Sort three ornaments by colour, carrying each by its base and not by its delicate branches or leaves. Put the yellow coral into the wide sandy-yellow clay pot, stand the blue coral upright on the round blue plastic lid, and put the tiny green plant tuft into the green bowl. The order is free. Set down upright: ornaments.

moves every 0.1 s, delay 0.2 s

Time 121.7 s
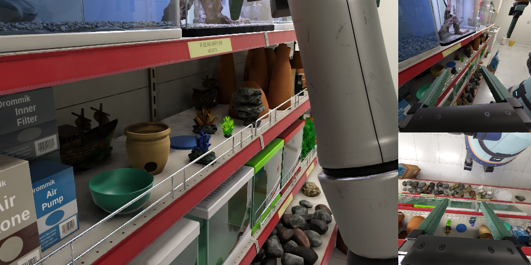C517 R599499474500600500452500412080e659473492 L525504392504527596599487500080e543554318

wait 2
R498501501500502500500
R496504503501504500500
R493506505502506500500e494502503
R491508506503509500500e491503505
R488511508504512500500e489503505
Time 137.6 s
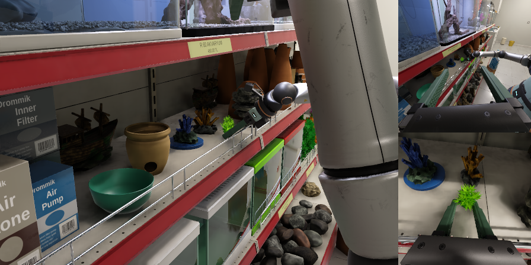C517 R524596548434565537549500587035e636556524 L525504392504527596599487500080e543553318

hold
R500501501500500500497
hold
R500501501500500500497
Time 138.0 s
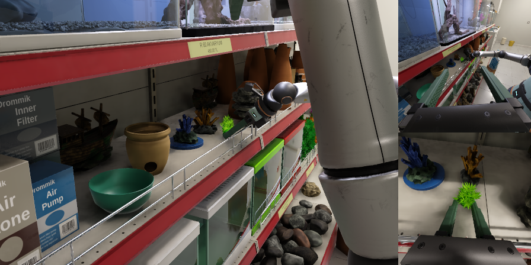C517 R524596548434565537549500587029e636556524 L525504392504527596599487500080e543553318

hold
R499501500500500499497
hold
R499501500500500500497
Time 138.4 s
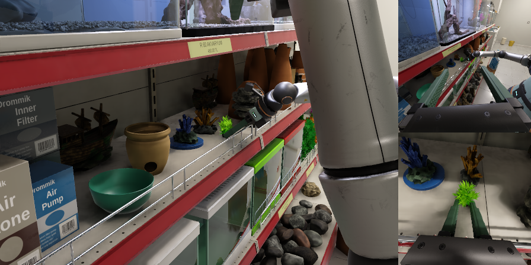C517 R525596548434565537549500587022e636556524 L525504392504527596599487500080e543553318

hold
R500501501500500500497
hold
R500501500500500500497
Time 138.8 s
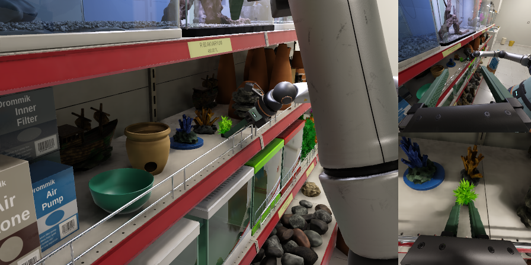C517 R524596548434565537549500587017e636556524 L525504392504527596599487500080e543553318

hold
R499501500500500500497
hold
R499501500500500500497
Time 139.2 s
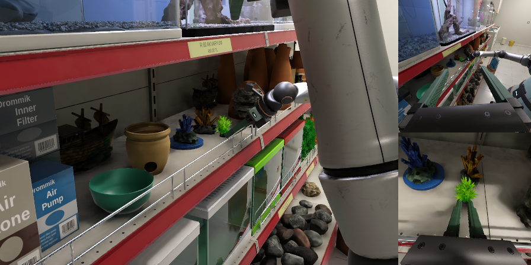C517 R525596548434565537549500587011e636556524 L525504392504527596599487500080e543553318

hold
R499501500500500500497
hold
hold
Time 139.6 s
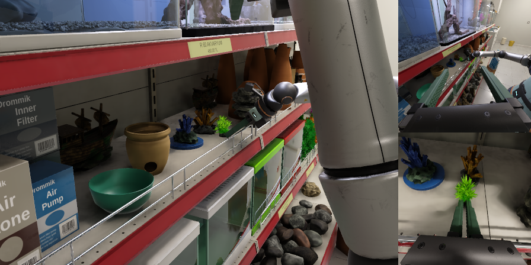C517 R524596548434565537549500587000e636556524 L525504392504527596599487500080e543553318

hold
hold
hold
R500501500500500500540
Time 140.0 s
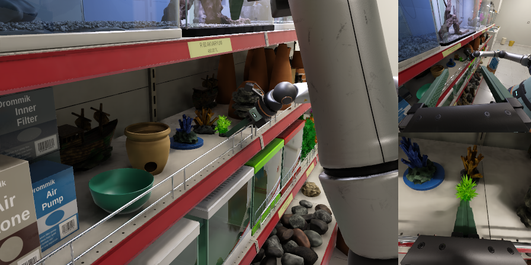C517 R524596548434565537549500587000e636556524 L525504392504527596599487500080e543553318

R500501500500500500540
R500501500500500500540
R498501498500500500538
hold
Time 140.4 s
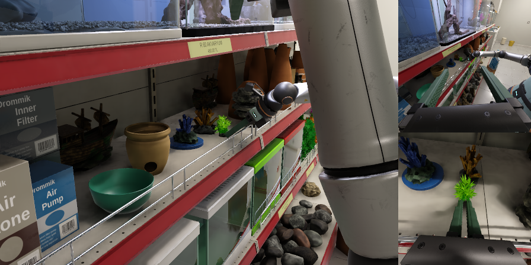C517 R525596549434565538550500587017e636556524 L525503392504527596599487500080e543553318

hold
hold
hold
hold
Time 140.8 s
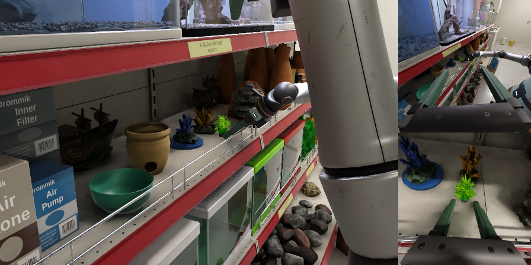C517 R525596549434565538550500587046e636556524 L525503392504527596599487500080e543553318

hold
R494501502
R489500506500499501500
R487500508501500501500
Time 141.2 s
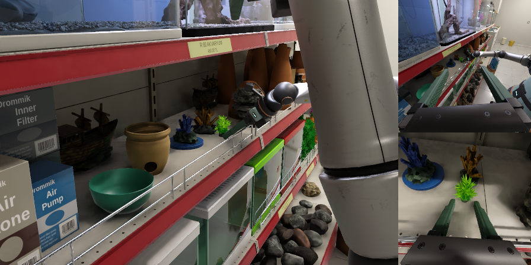C517 R524596549434565537549500587046e635556524 L525503392504527596599487500080e543553318

R489501509501501501500
R493501504501500501500
hold
hold
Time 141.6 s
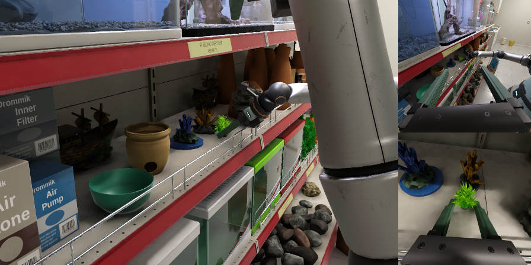C517 R520596551433564538549500587046e631556522 L525504392504527596599487500080e543553318

hold
R499501501500500500497
R500500500
R500500500501500500496
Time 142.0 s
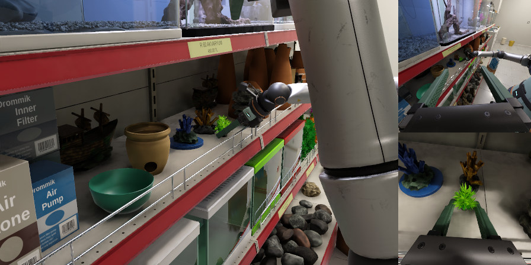C517 R520596551433564537549500587046e631556522 L525503392504527596599487500080e543553318

R500500500501500500497
hold
R500500501500501500497
hold
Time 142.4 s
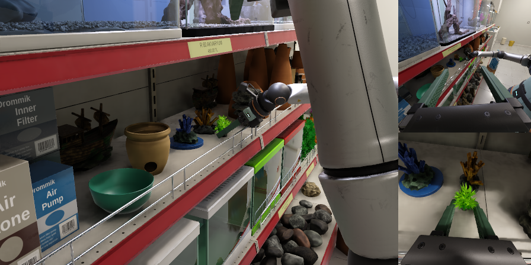C517 R520596551432563538549500587040e632556522 L525504392504527596599487500080e543553318

R500500501500500500497
hold
R500500500500500501497
hold
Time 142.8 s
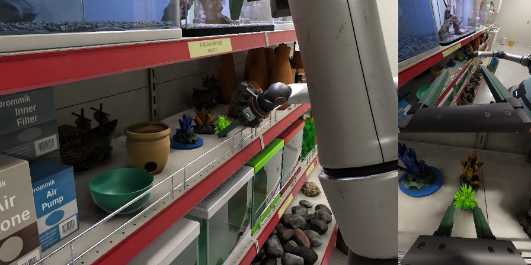C517 R520596551433563538549500587034e631556522 L525504392504527596599487500080e543553318

R500501500500500500497
R500499499
R503490491500500500497
R504481480
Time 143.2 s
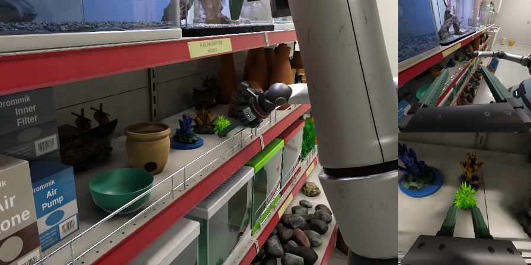C517 R520596551432563538549500587028e632556522 L525504392504527596599487500080e543553318

R498482465500499500497e499494501
R489488454e488495496
R482493449500499500497
R479496450
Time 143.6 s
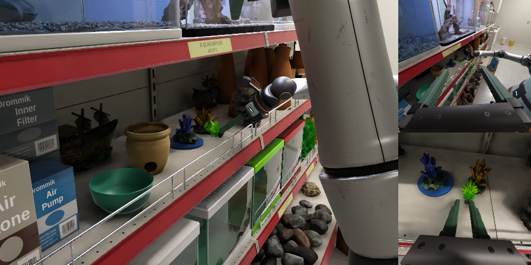C517 R519589537432563537548500588022e631554523 L525504392504527596599487500080e543553318

R476498451499500500497
R473499452
R471500454500500500497
R470502454
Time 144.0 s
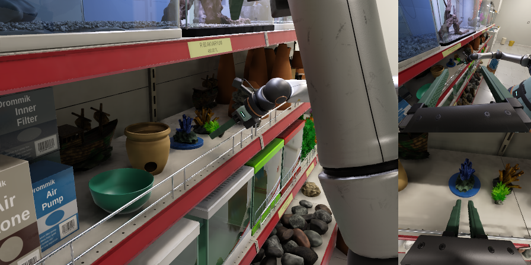C517 R509588515432563537548501588016e618555515 L525504392504527596599487500080e543553318

R470504455500499500497
R471505458
R475509469500499500497
R481513480e482496477
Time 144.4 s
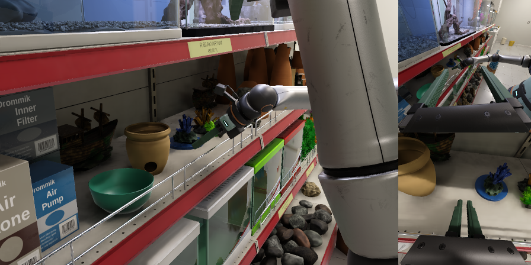C517 R496589496432563537547500588010e603556500 L525504392504527596599487500080e543553318

R490515491500499500497e491495489
R495514497e497497496
R499509501e499501499
hold
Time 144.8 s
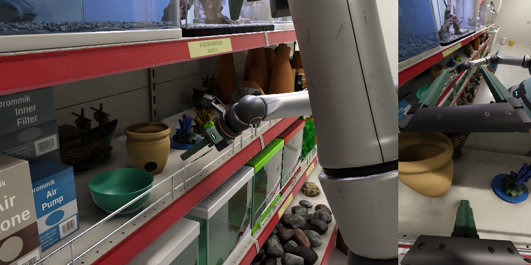C517 R490595490432563536547500588000e598554493 L525504392504527596599487500080e543553318

hold
R507490504500500500540
R515481510499500499540
R522479523499501498540
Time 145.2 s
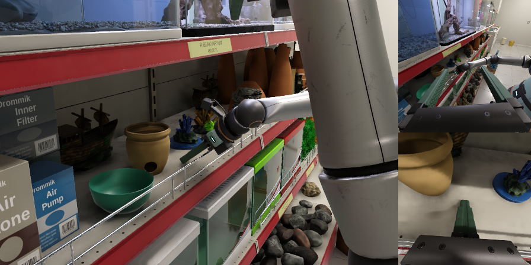C517 R491594491432563536546500589002e599554495 L525504392504527596599487500080e543553318

R525484534499501497540
R527490541498500497535
R527493544498500497500
R527497544498501496500
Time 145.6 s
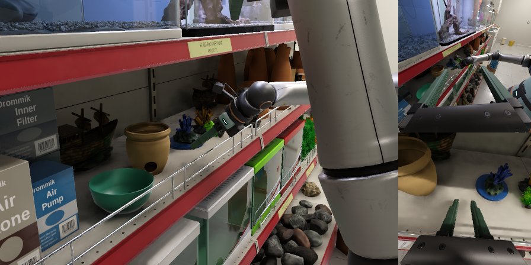C517 R500588502434566535547500588034e606551504 L525504392504527596599487500080e543554318

R528498543498501496500
R529499542498500497500
R529501542498500497500
R528501540499501497500
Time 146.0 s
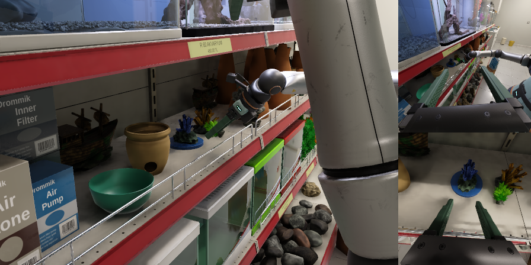C517 R514586523438571533547500588055e621550518 L525504392504527596599487500080e543554318

R524501535499501497500
R519501528499501497500
R514501519499500498500
R507501509
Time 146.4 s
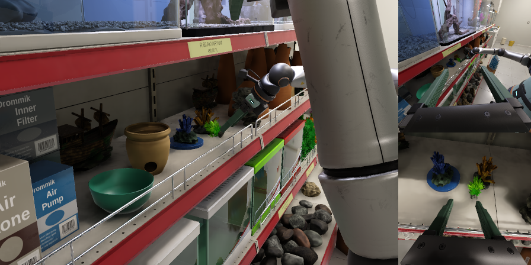C517 R524586539441574532548500588055e631549524 L525504392504527596599487500080e543553318

R502501502
hold
hold
R495504504498501496491
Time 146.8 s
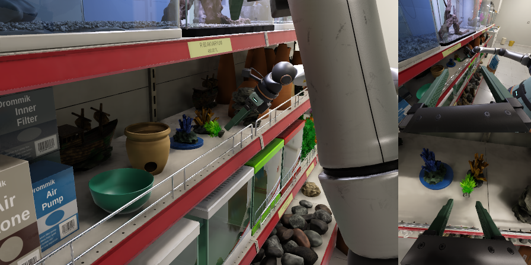C517 R526587541441574532548500588055e633549524 L525504392504527596599487500080e543553318

R490507508496502492500
R487510509495502490500
R487511509494501489500
R487511509494501489500
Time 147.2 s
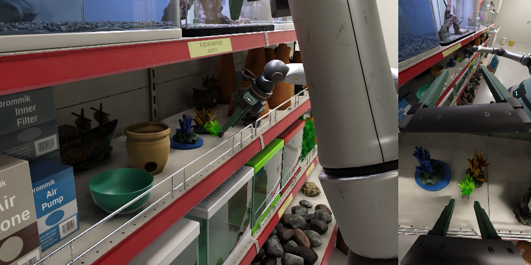C517 R524589543448580530549500587046e628548522 L525504392504527596599487500080e543553318

R489509507495502491500
R492507507496502493500
R495507505497501494500
hold
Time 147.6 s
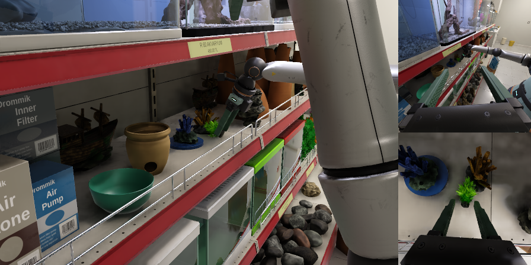C517 R518593547462590522551500586046e607543508 L525504392504527596599487500080e543553318

hold
hold
hold
hold
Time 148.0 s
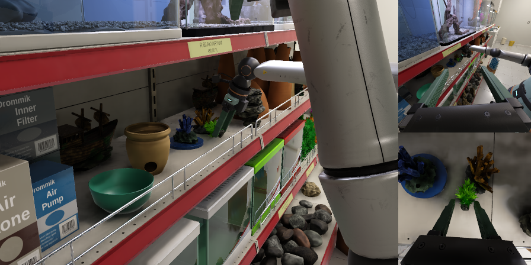C517 R517594547464591521551500586046e603542503 L525503392504527596599487500080e543553318

hold
R501501501
hold
R501500501
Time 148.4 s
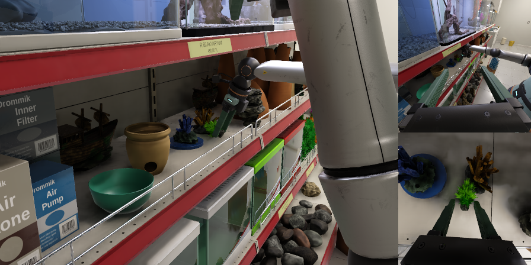C517 R517595547465591521551500586046e603542503 L525504392504527596599487500080e543553318

hold
R500500500
hold
R499500500500500500497
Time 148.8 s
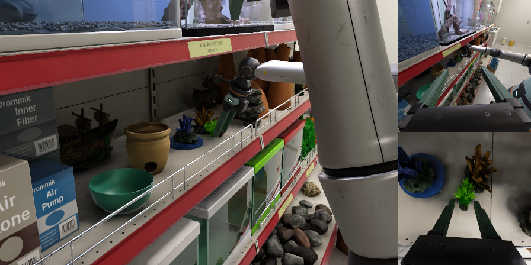C517 R518595547465591521551500586046e603542503 L525504392504527596599487500080e543553318

hold
hold
R500500500500500500497
hold
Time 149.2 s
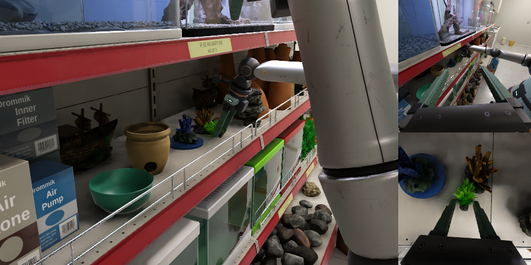C517 R517595547465591521551500586043e603542503 L525504392504527596599487500080e543553318

R500500500500500500497
hold
R500500500500500500497
hold
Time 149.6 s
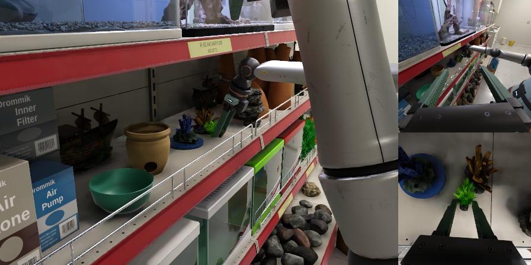C517 R517595547465591521551500586037e603542503 L525504392504527596599487500080e543553318

R500500500500500500497
hold
R500500500500500500497
hold
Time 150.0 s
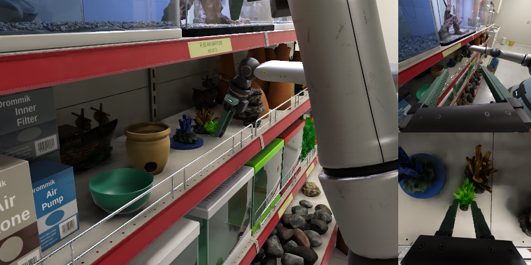C517 R517595547465591521551500586031e603542503 L525504392504527596599487500080e543553318

R500500500500500500497
hold
R500500500500500500497
hold
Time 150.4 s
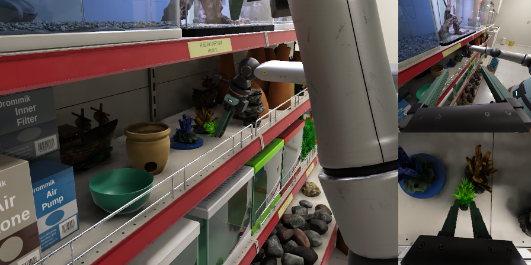C517 R517595547465591521551500586025e603542503 L525504392504527596599487500080e543553318

R500500500500500500497
hold
hold
hold
